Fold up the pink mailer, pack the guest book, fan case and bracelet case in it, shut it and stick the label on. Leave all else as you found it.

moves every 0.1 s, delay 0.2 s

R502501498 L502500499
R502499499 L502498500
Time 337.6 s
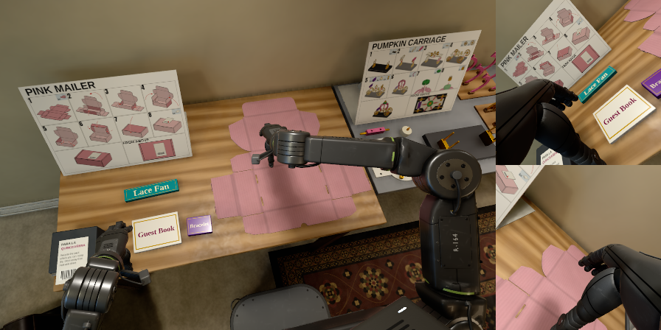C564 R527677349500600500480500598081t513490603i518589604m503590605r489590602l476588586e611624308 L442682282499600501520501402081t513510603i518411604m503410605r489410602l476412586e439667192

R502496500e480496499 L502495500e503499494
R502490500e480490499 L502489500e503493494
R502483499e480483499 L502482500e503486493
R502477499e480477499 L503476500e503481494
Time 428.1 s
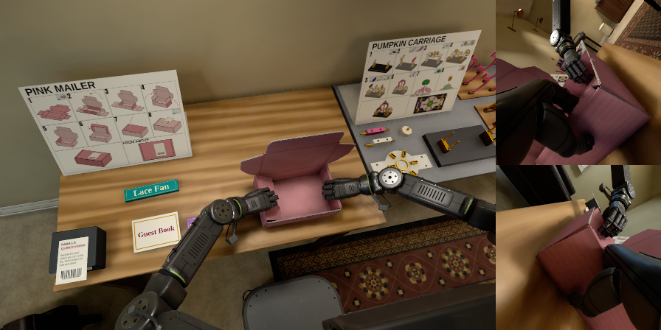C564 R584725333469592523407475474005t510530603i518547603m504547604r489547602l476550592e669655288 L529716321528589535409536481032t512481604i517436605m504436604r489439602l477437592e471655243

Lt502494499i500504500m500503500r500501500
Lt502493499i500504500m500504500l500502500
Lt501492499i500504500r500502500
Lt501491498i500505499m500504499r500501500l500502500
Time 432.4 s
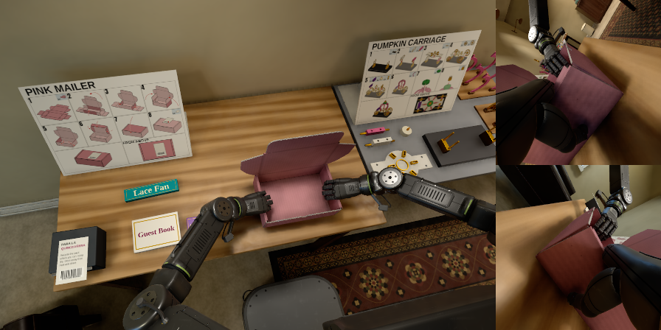C564 R584725332469592523407475474005t510530603i518547603m504547604r489547602l476550592e668655288 L526724321521592534404526488008t511467601i517447604m504447604r490446602l477445592e473656247

hold
Lt504487496r500501500
Lr500501500
hold
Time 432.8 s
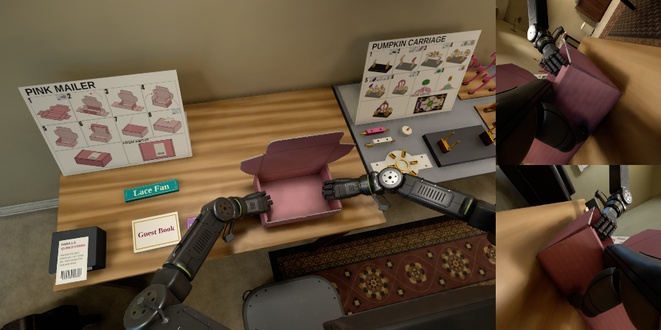C564 R584725332469592523407475474005t510530603i518547603m504547604r489547602l476551592e668655288 L526724321520592533404526488007t511468601i517449604m504448603r490447601l477445592e473656247

hold
hold
L504513502
L504515502
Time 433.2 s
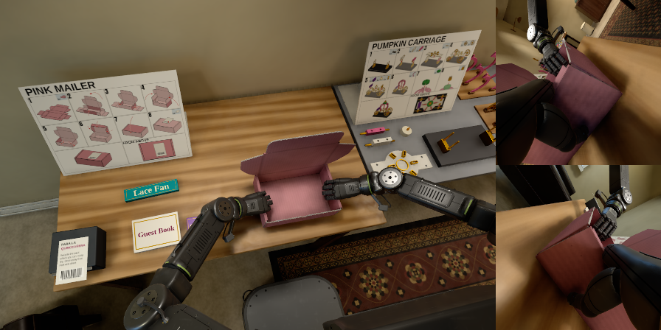C564 R584725332469592523407475474005t510530603i518547603m504547604r489547602l476551592e668655288 L526724321520592533404525487007t511468602i517449604m504448603r490448601l477445592e473656247

L504516502500501500500
L504517502
L504518502
L504517502t504488496m500499501r500501500
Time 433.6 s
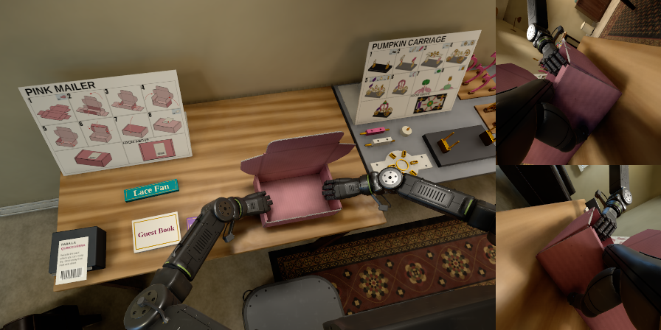C564 R584725332469592523407475474005t510530603i518547603m504547604r489547602l476550592e668655288 L526724321520592533404525487006t511468602i517450603m504449603r490448601l477445592e473656247

L504517502500502500500
hold
hold
hold
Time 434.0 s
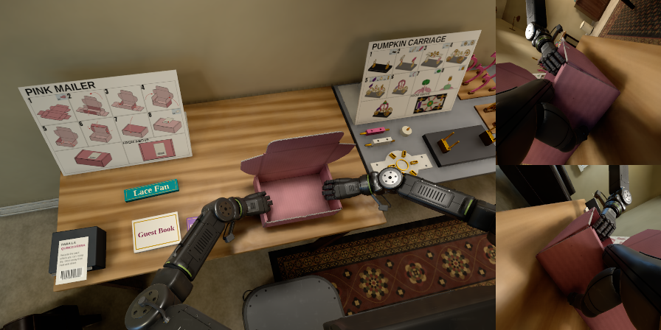C564 R584725332469592523407475474005t510530603i518547603m504547604r489547602l476551592e668655288 L526725321519592533404525487007t511468602i517450603m504448604r490449601l477445592e474656247

hold
hold
hold
R502509500499501502500t503514496i499496499m500497499r501498499 L503508501499500498500t502493498i500501500
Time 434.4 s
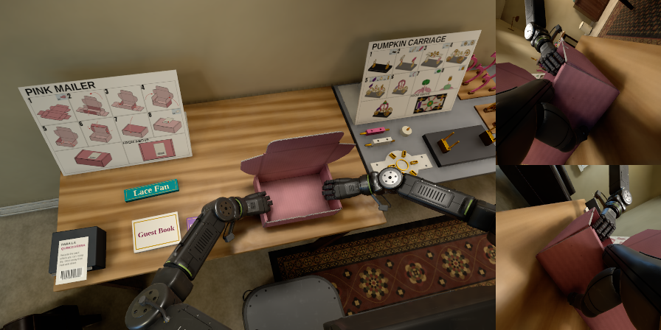C564 R584725332469592523407475474005t510530603i518547603m504547604r489547602l476551592e668655288 L526725321519593533404524488007t511468602i517450603m504448604r490449601l477445592e474656248

R503505499498502502500t500502500i500499500m500499500r500499500l500499500 L503501501t500499500i500501500
R503504499t500499500i500501500m500501500r500501500l500501500 L503500501499500498500t500501500i500499500m500499500r500499500l500499500
R504504499499502502500t501499500i501502500m500502500r500502500l500502500 Lt501501500i500498500m500498500r500498500l500498500
R504504499500501502500t501499500i500502500m500502500r500502500l500502500 Lt501501500i500497500m500497500r500497500l500497500
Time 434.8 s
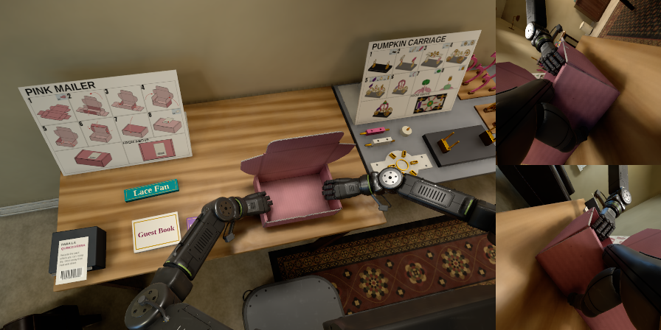C564 R584725332469592523406475475005t510529603i518547603m503547605r489548602l476551592e669655288 L526725321519593532404524487007t510469602i517450604m504448604r490449601l477445592e473656247

R504501499500501502500t501498500i500503500m500503500r500503500l500503500 L502497500500500499500t500502500i500497500m500497500r500497500l500497500
R505482501497502502500t502493500i500509501m500509500r500508500l501507500 L500479500497498498500t500502500i500497500m500497500r500497500l500497500e487487496
R506460502494503501500t502496500i500507501m500505500r500506500l500505500 L499458502494497497500
R506446503493503501500t502493501i500512501m500509500r500509500l501509500 L499444502493497497500t501510501i500491501m500493501r500491500l500492500
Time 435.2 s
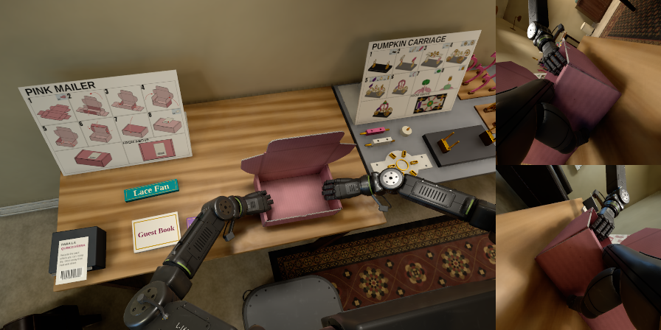C564 R584725332469592522406474477011t510526603i518550604m503550605r489550602l476554592e670655287 L526725322520593532404525487013t510472602i517447604m504445604r490446601l477442592e473656247

R506446502494502501500t501489501i500513501m500512500r500512500l500512500 L499444500494498498500t502507501i500494501m500497501r500495501l500496500
R512459505495504504500t501488501i500512501m500513501r500513500l501509500 L495456498495495498500t502511502i500490501m500492501r500491501l500493500
R519472510495506508500i500506500l501506500 L489470496495491499500t501514502i500488501m500489501r500489500l500490500
R530486515494510512500m500504500l500503500 L481483495495485499500t500518501i500484501m500484501r500485500l501488499
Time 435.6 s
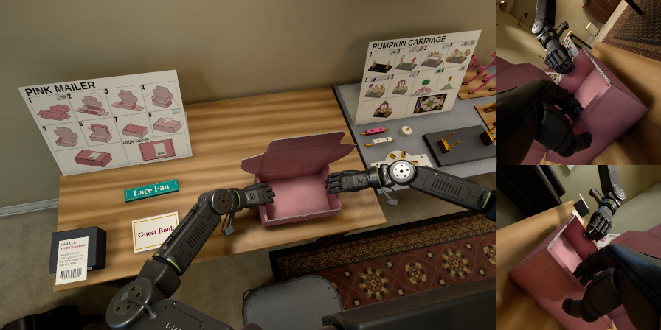C564 R585710333469593517406472482032t512518604i518564605m503561605r489562602l477565592e676647289 L525710322522594527405527482027t511479603i517440604m504440605r490439602l477436592e467649248

R538495520494513516500e506504486 L476492493494481500500t500519500i500482500m500482500r500484500l501488497
R544501523493515518500 L472498492494478500500t500518499i500483499m500482500r500484500l500489496
R547503525494516519500 L470500491494477500500t501518496i500483495m500482497r500485497l499485492
R547504526494516519500 L469501491494477500500t501517493i500484492m500486495r500482493l499484489
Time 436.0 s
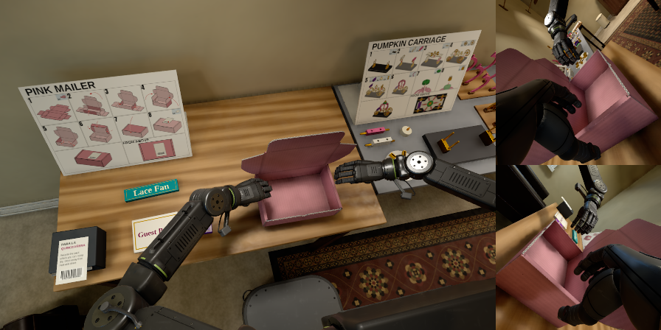C564 R592702337461591514408461492048t512509605i518570605m503570605r489570602l477571592e681645286 L520702321520595525409527469063t512498605i518422606m504423606r490423603l477423591e461642244

R545504526494517518500e493519485 L469501491493476500500t502516491i500486492m500483490r500484492l499485488
R538504528494515516500e486521491 L470501491493476500500t499513492i500488492
R528505531495512513500e480521499 L472501490493476500500t499508494m500491494r500492494
R512504539497508509500 L472501490493476500500r500495496
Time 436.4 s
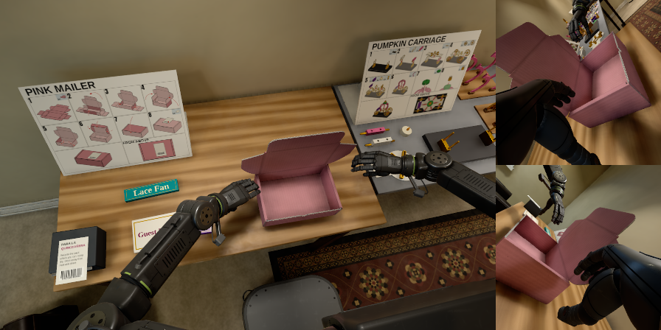C564 R605702345445582516418443511048t513509605i518570605m503570605r489570602l477571592e681649279 L509702318515596523420525445081t513520599i518401598m504402600r490401597l477406581e457636237

R498504544 L473501490493476500500l499497497
R492503537 L472502489493476500500l499497497
L472502489493476500500
L471502489493476501500
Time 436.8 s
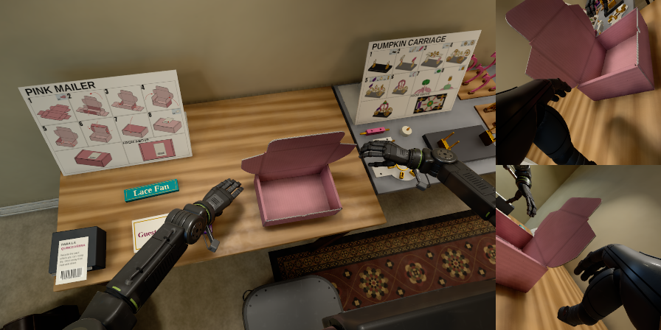C564 R610702356437576519428435522048t513509605i518570605m503570605r489570602l477571592e674655282 L497703315509598519438521424081t513528593i518394593m504393595r489394591l476400576e454630231

L471501489494476501500
L470501490494476501500
L468501491494476501500
L467501492494475501500
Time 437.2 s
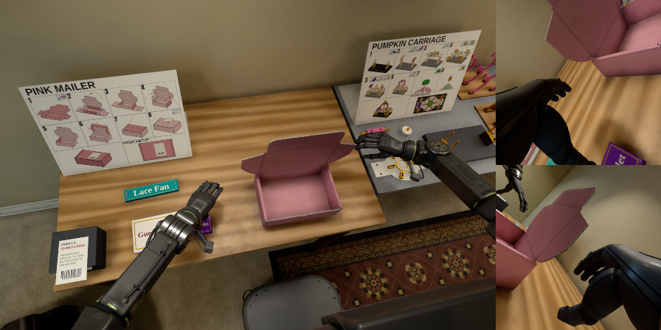C564 R608702362437576519428434523048t513509605i518570605m503570605r489570602l477571592e669656286 L487703312506599514457515411081t513528593i518394593m504393594r489393591l475398574e453628225

L466502492494475501500
L466502491494475501500
L466503491494476500500
L468505491494476500500
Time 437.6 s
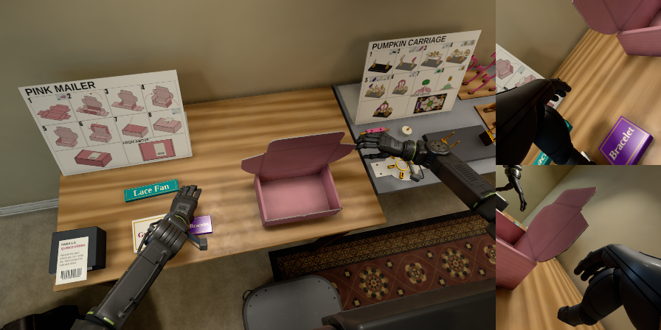C564 R608702362437576519428435523048t513509605i518570605m503570605r489570602l477571592e669656286 L474703309502600508486508401081t513528593i518394593m504393594r489393591l475398573e452626221

L468508491494477500500
L464517490496483501500
L461527488497490501500
L462533487498496500500
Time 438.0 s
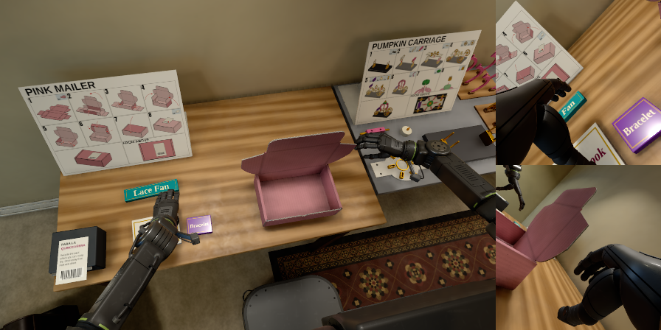C564 R608702362437576519428435523048t513509605i518570605m503570605r489570602l477571592e669656286 L463704307501600502513502401081t513528593i518394593m504393594r489393591l475398573e452624220

L468532488
L480523491
L491513494
hold
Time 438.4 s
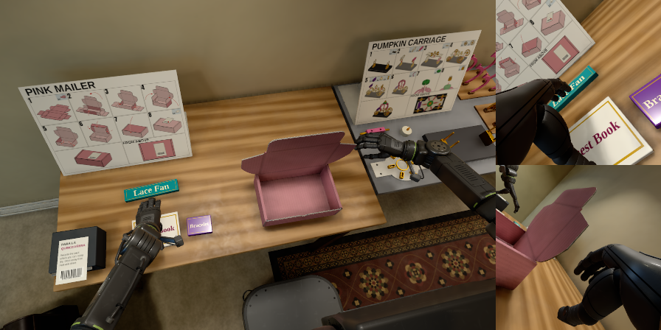C564 R608702362437576519428435523048t513509605i518570605m503570605r489570602l477571592e669656286 L450713303501600499521499402081t513528593i518394593m504393594r489393591l475398573e453626220

hold
hold
L504514496500500501500e502508505
L503526495
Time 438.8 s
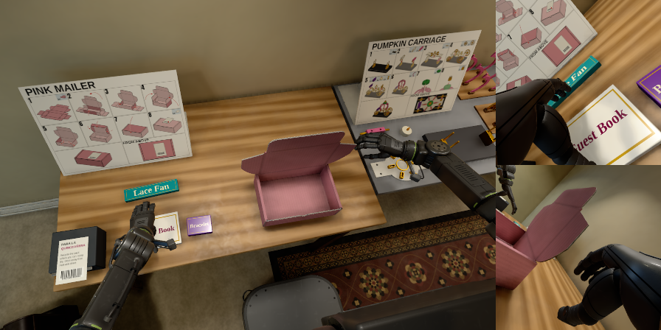C564 R608702362437576519428435523048t513509605i518570605m503570605r489570602l477571592e669656286 L447716302501600499522499402081t513528593i518394593m504393594r489393591l475398573e453627220

L502532495501499501500
L502529495
L504519495
L505510496
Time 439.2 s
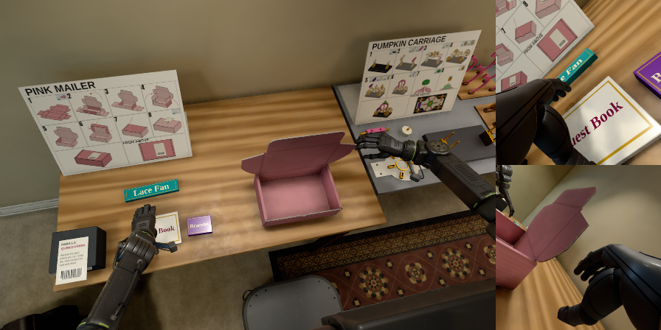C564 R608702362437576519428435523048t513509605i518570605m503570605r489570602l477571592e669656286 L446723302500600500522500402081t513528593i518394593m504393594r489393591l475398573e454631221

hold
Lt500497502i500504503m500504502r500502502l501503503
Lt500495503i500506504m500506504r500504503l501505505
Li500506504r500504504
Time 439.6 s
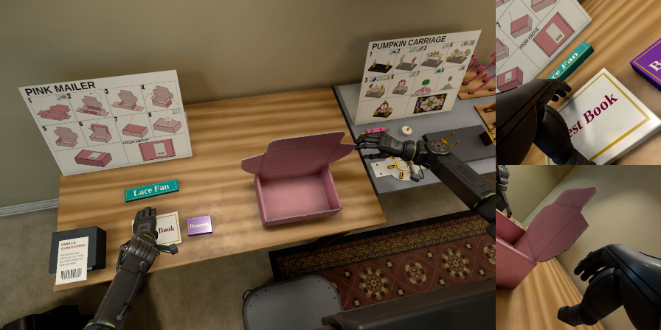C564 R608702362437576519428435523048t513509605i518570605m503570605r489570602l477571592e670656286 L446727302500600500523500403081t513528593i518394593m504393594r489393591l475398573e456635221

Lt500497502i500506504m500505503r500504503l501504504
Li500505503m500505503r500505503l500504504
Lt500499501i500505503m500505503r500506504l500504504
Lt500498502i500505503m500504503l500504503
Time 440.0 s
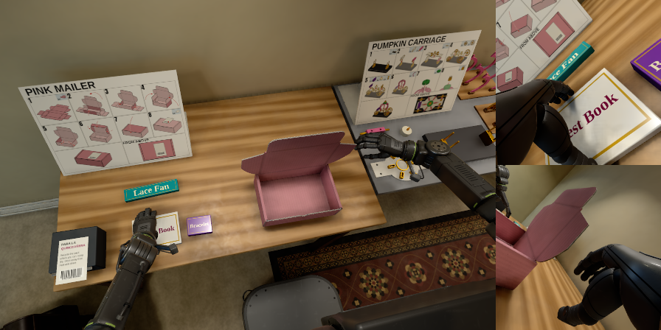C564 R608702362437576519428435523048t513509605i518570605m503570605r489570602l477571592e670656286 L446727302500600500523500403081t513522596i518402599m504400599r490398595l476403579e456635221

Lt500496503i500504503m500504503r500504503l500505504
Lt500496503i500502502m500504503r500505503l500507505
Lt500496502i500500499m500505502r500506503
Lt500501499m500506502r500506502l500504503
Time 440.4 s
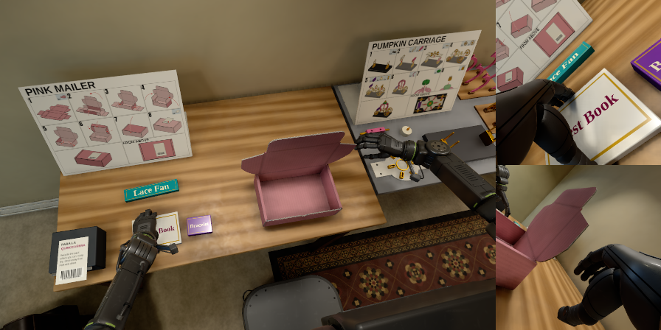C564 R608702362437576519428435523048t513509605i518570605m503570605r489570602l477571592e670656286 L446727302500600500523500403081t513520599i518405602m504406603r490404599l476409584e456635221

Lr500506501l500503502
Lt500487504i500510504m500502500r500501500l500501501
Lt500475507i500514505m500504500r500503501
Lt500467507i500517505m500507501r500505501
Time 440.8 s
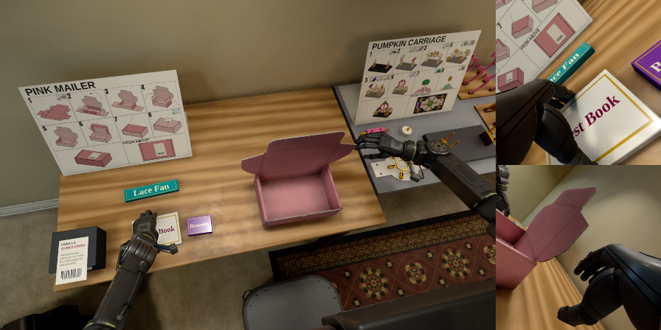C564 R608702362437576519428435523048t513509605i518570605m503570605r489570602l477571592e669656286 L445727302500600501523501403081t513521598i517406602m504409605r490410601l476415588e456635221

Li500518505r500502501
Lm500508501
Lt500470505
Lr500504501
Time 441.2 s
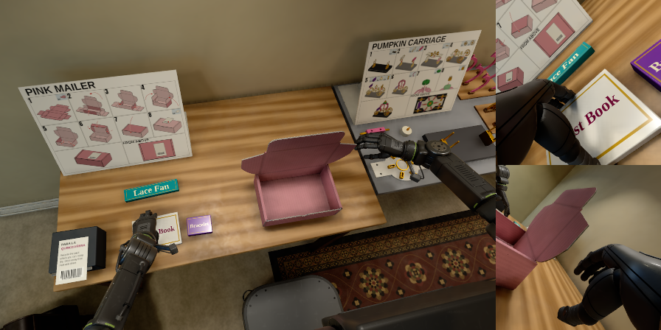C564 R608702362437576519428435523048t513509605i518570605m503570605r489570602l477571592e669656286 L446726301500600500523500403081t513517600i518407603m504409604r489409601l476415588e456635221

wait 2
L506492498
L509482499
L516477501502500501500t499472504m500510502r501505502
L526477503503501501500
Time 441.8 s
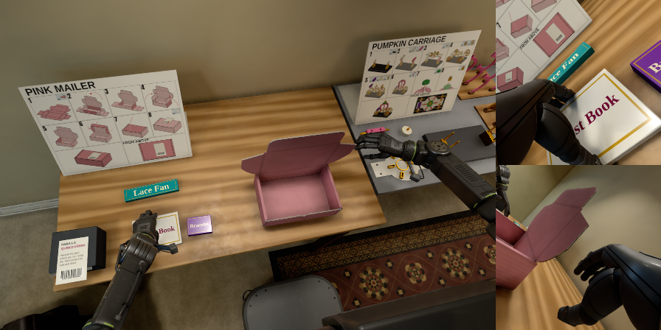C564 R608702362437576519428435523048t513509605i518570605m503570605r489570602l477571592e669656286 L446726301500600499523499403081t513515601i518406602m504408604r489408601l476415588e456634221

L541479505504501501500t497474504i500521506m500512502r501507502
L553479509504501501500
L562478511505501501500
L567477512505502501500
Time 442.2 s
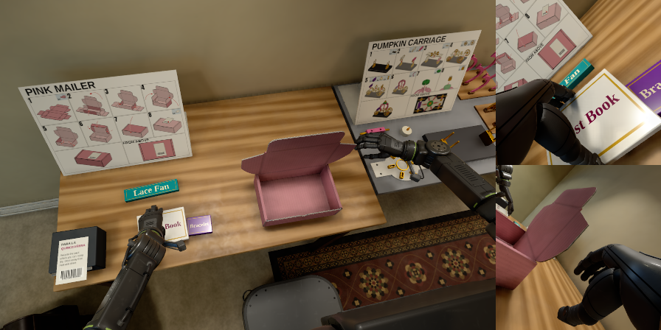C564 R608702362437576519428435523048t513509605i518570605m503570605r489570602l477571592e670656286 L453718303499600503522503403081t514515602i518406602m504407604r490407601l476415588e455632218

L569477512505502501500
L569477513505502501500
L569478513505502501500t496474503m500511501
L569479513505502500500
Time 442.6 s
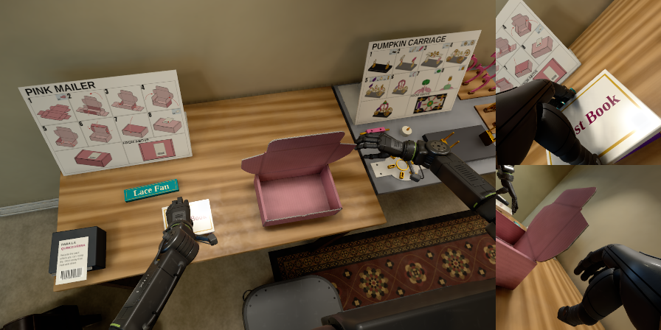C564 R608702362437576519428435523048t513509605i518570605m503570605r489570602l477571592e669656286 L473711308497600508521508402081t513515601i518406602m504408604r490408601l476415588e458639217

L570483513505502500500
L571487514e526532514
L572492514503501500500e531533517
L572496514e535533520
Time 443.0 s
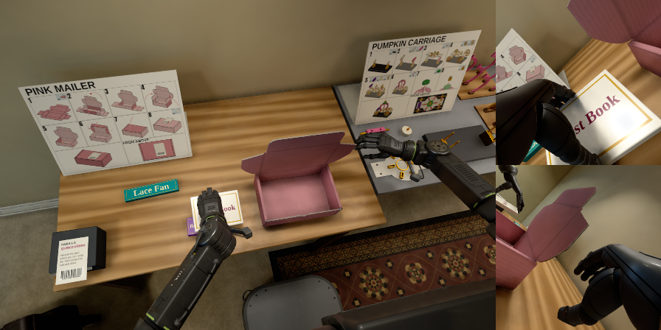C564 R608702362437576519428435523048t513509605i518570605m503570605r489570602l477571592e669656286 L492705313497599512519513403081t513515602i518406602m504407604r490407601l476415588e466651220

L573499514502501500500e538532520
L572501514t497476504e541529521
L572501514502501500500e542525521
L572501514e543521522
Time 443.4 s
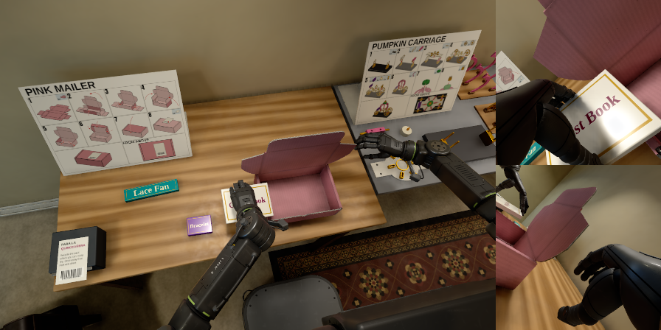C564 R608702362437576519428435523048t513509605i518570605m503570605r489570602l477571592e669656286 L517703319497599515518516403081t513515602i518406602m504407604r490407601l476415588e480664228

L572501514
L570500514501501500500
L564500513e546513511
L554500510501501500500e541509505
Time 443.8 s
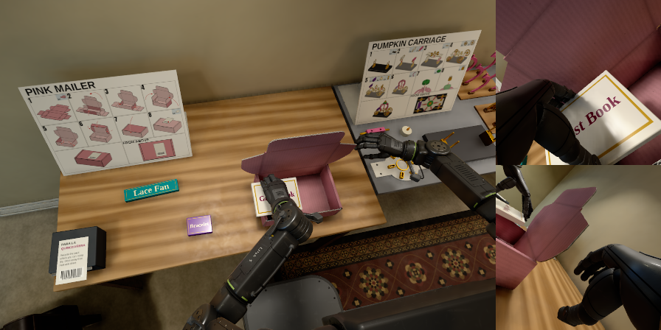C564 R608702362438576519428435523048t513509605i518570605m503570605r489570602l477571592e669656286 L539703324496599516517517403081t512516601i518407603m504408604r490408601l476415588e497673237

L537500506
L520501503501500500500
Lt498476504i499519505m501511502r500507502
L502501500
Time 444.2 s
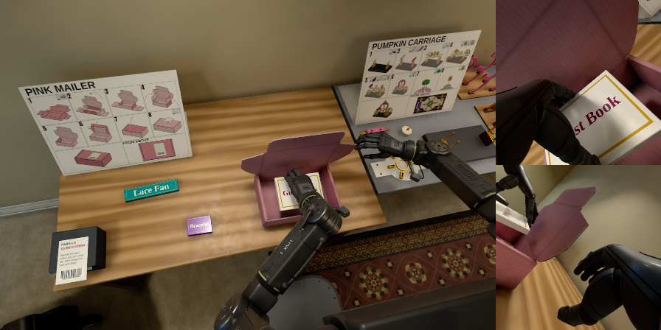C564 R608702362437576519428435523048t513509605i518570605m503570605r489570602l477571592e669656286 L554703328496598517517517403081t512516601i518407603m504408604r490408601l476415588e513677242

hold
hold
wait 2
L502502499
L503502499t499477504m500511501
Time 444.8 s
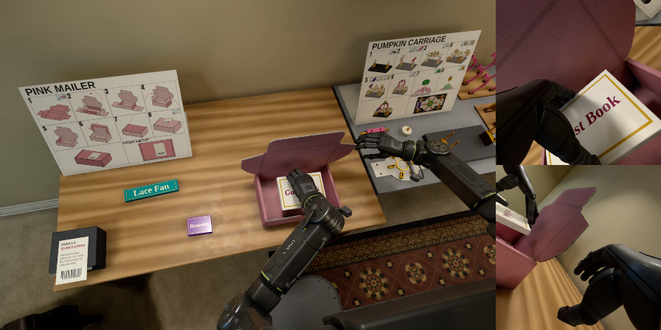C564 R608702362437576519428435523048t513509605i518570605m503570605r489570602l477571592e669656286 L555703328496598518517518403081t512516601i518407603m504408604r490408601l476415588e515677242

hold
hold
hold
L501501499
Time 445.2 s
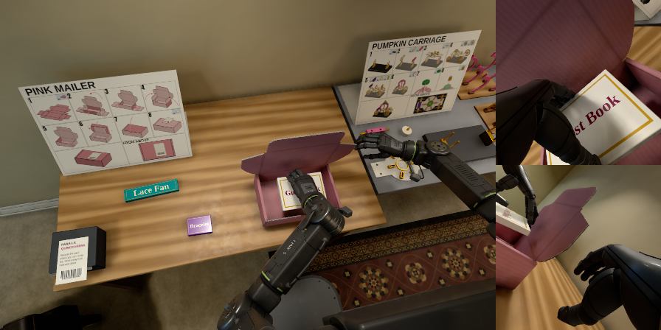C564 R608702362437576519428435523048t513509605i518570605m503570605r489570602l477571592e669656286 L556703328496598518517518403081t513516601i518407603m504408604r490408601l476415588e515677242

hold
L500510503497500499500
L498527509492500498500
L497543512488500498500
L498552510487500498500
L499551506489500498500
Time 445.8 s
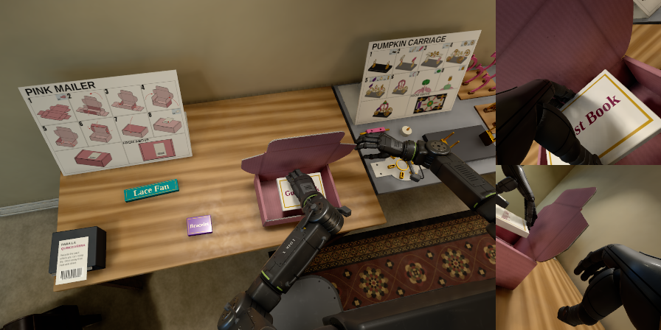C564 R608702362437576519428435523048t513509605i518570605m503570605r489570602l477571592e669656286 L555705328497599516517517403081t513516601i518407603m504408604r490408601l476415588e516677243

L500545502492500498500
L500532500495500499500t499489503i499509503m500505501r500504501
L501519499t499500500i500501500m500501500r500500501
Lt500501499i500499499m500499499r500499499l500499500
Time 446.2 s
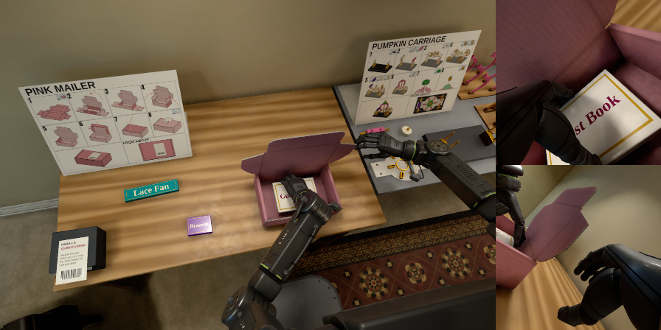C564 R608702362438576519428435523048t513509605i518570605m503570605r489570602l477571592e669656286 L554722331500600502517502401081t513516601i518407603m504408604r490408601l476415588e518677246

Lt500501499i500499499m500499499r500498499l500498499
Lt500501499i500498499m500498499r500498498l500498499
Lt500502499i500498499m500497499r500497498l500498498
Lt501506496i500494496m500492495r500493496l500489492
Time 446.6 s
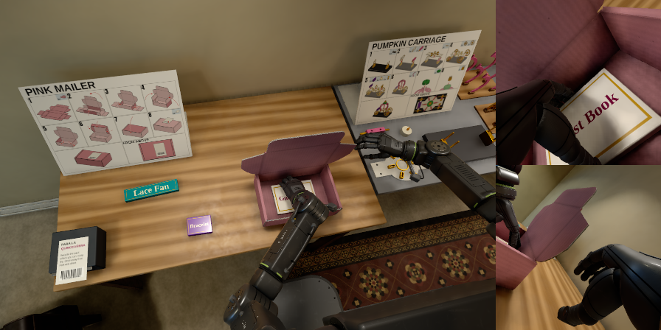C564 R608702362437576519428435523048t513509605i518570605m503570605r489570602l477571592e669656286 L554726331500600500517500401081t514518600i517405601m504406603r490406600l476415587e518677247

Lt498503498i500496497r500494497
L501501500i500498498m500497497
Lt499499500r500499499
Ll500499499
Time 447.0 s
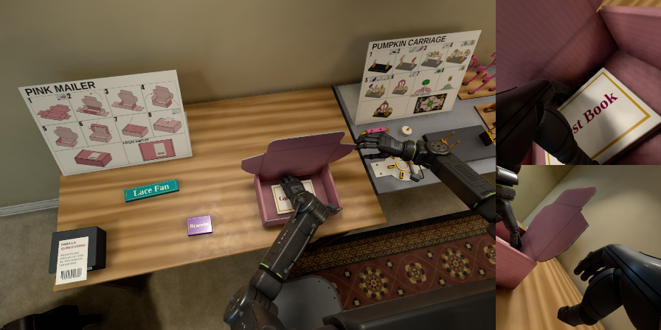C564 R608702362437576519428435523048t513509605i518570605m503570605r489570602l477571592e669656286 L554726331500600500517500401081t514523597i518400598m504399599r490400597l476406581e518677247

Lt501499500
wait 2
L502479498502500500500e483499495
L502458495504500501500e480500493
L502443491509500501500e477500487
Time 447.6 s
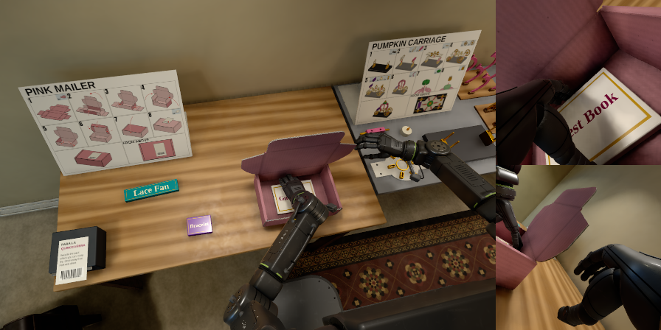C564 R608702362437576519428435523048t513509605i518570605m503570605r489570602l477571592e669656286 L554726331500600500517500401081t513521597i518400598m504399598r489399596l476404580e518677247

L501444488513500502500
L495454487514500502500
L488467488511499502500t500498502i500503502m500502502r500503502l500502502
L473480488t500492505i500508505m500508505r500509505l500507506
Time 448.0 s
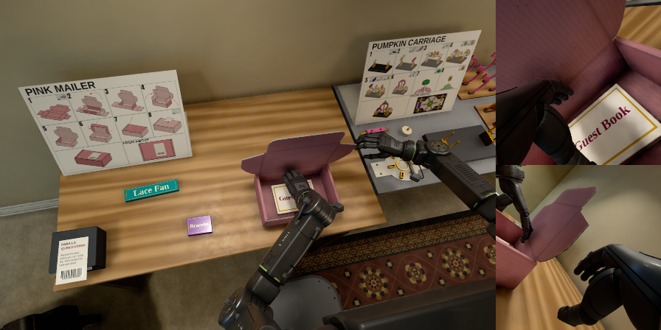C564 R608702362437576519428435523048t513509605i518570605m503570605r489570602l477571592e669656286 L554712329499600508517508402081t513521597i518400598m504399598r489399596l476404580e515677245

L459489489502499500500t500488506i500512507m500512506r500513506l500511507
L445495488499499500500i500512505m500512504r500512504l500513508e442487476
L436497487497499500500t500489503i500513503m500511502r500511502l500508504
L431498486496498500500t500489502i500510501m499510501r500511500
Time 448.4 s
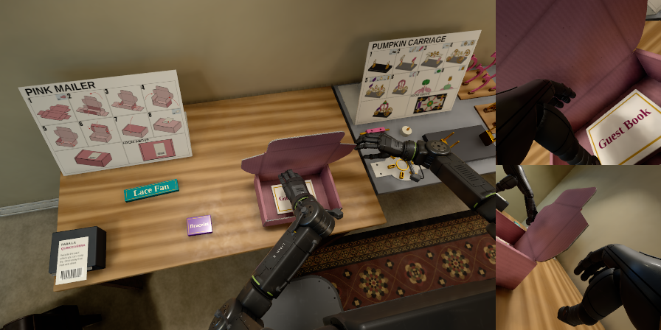C564 R608702362437576519428435523048t513509605i518570605m503570605r489570602l477571592e669656286 L548703326497599517517517403081t513515602i518407602m504407603r490407600l476411585e509677239

L430497487496498500500t500492501r500505500l500503501
L430497489496498500500t500497500i500504500m500506500r500504500l500501501
L430498493496498500500t500497500e438462477
L430499499496499500500t500495500i500504500m500501500
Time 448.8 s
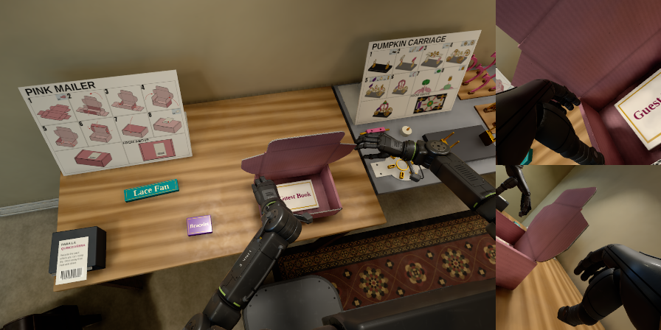C564 R608702362437576519428435523048t513509605i518570605m503570605r489570602l477571592e669656286 L526702321498599514519514403069t513501605i517421605m503420605r490421602l477422590e492672232

L429500506496498500500t500499500i500501500m500501500
L429501513t500497500i500502500m500502500
L430502517497498500500t500501500i500499500m500501500
L431502520497498499500
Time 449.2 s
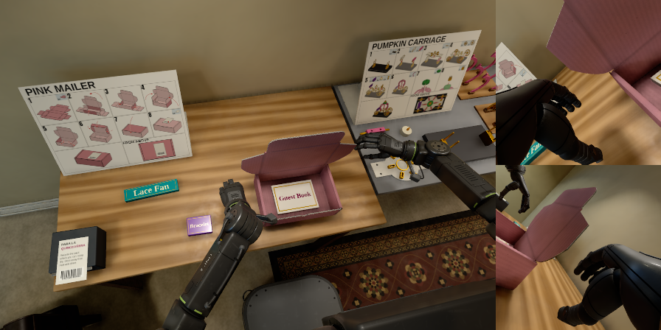C564 R608702362437576519428435523048t513509605i518570605m503570605r489570602l477571592e669656286 L504701319498600509520509403061t513498605i517425605m503423605r490422602l477422590e477662227

L431502520496498499500t500501500
L431502520496498499500
L431502520496498500500
L432504520497499500500
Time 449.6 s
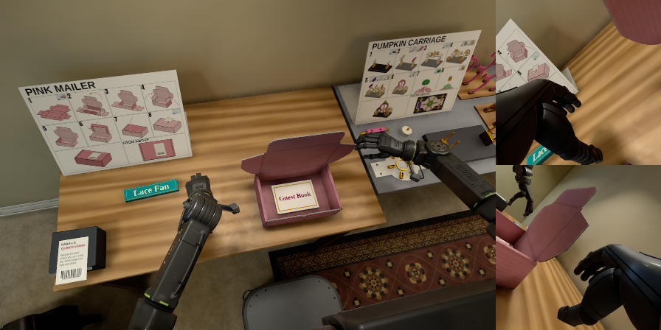C564 R608702362437576519428435523048t513509605i518570605m503570605r489570602l477571592e669656286 L481702324499600505522505403062t513498605i517424605m503424605r490422602l477422590e467653228

L434508519497499500500
L439517517498499500500
L445526515
L456532512
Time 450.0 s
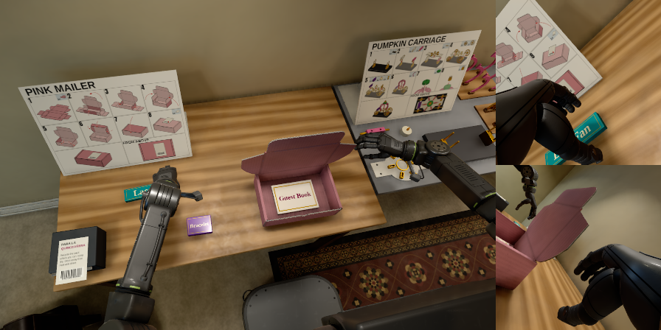C564 R608702362437576519428435523048t513509605i518570605m503570605r489570602l477571592e669656286 L459703330500600501523501403062t513498605i517424605m503424605r490422602l477422590e463647234

L466532509
L480523505
hold
hold
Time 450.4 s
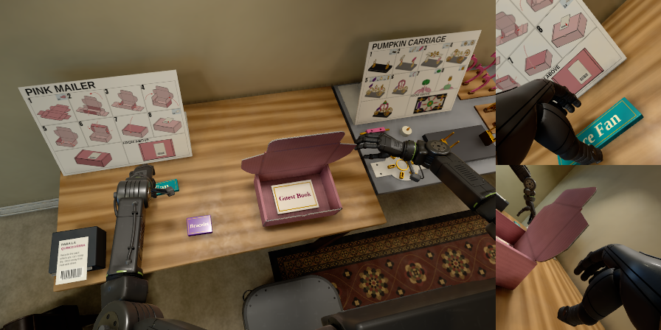C564 R608702362438576519428435523048t513509605i518570605m503570605r489570602l477571592e669656286 L443710334501600500524500403062t513498605i517424605m503424605r490422602l477422590e464647242

L504501498
hold
hold
L503514498499500500500
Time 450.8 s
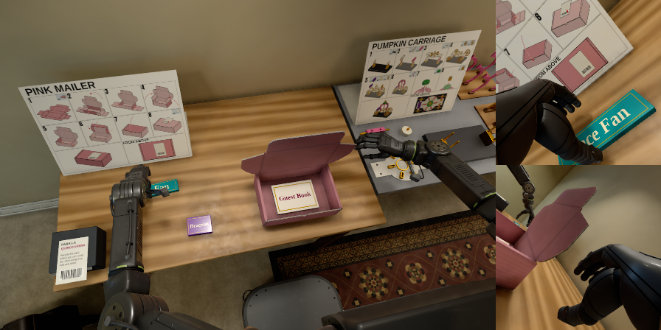C564 R608702362437576519428435523048t513509605i518570605m503570605r489570602l477571592e669656286 L438715335500600500524500403062t513498605i517424605m503424605r490422602l477422590e465648244

L502526497
L502533496499499500500
L502528496500499500500
L503518497
